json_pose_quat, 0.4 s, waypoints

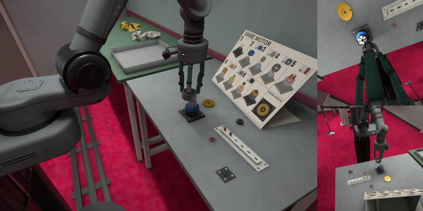R 563 26 140, 0 0 -100, 35 -94 0, 56. Base. Camera 209 -477 535, 32 73 -60, 90 -43 -5
{"arm": {"position": [0.563, 0.026, 0.140], "rotation": [0.000, 0.984, 0.180, -0.002], "gripper": 0.056}, "base": [0.000, 0.000, 0.000]}

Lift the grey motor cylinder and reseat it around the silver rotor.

{"arm": {"position": [0.591, 0.042, 0.134], "rotation": [-0.002, 0.891, 0.453, -0.001], "gripper": 0.047}}
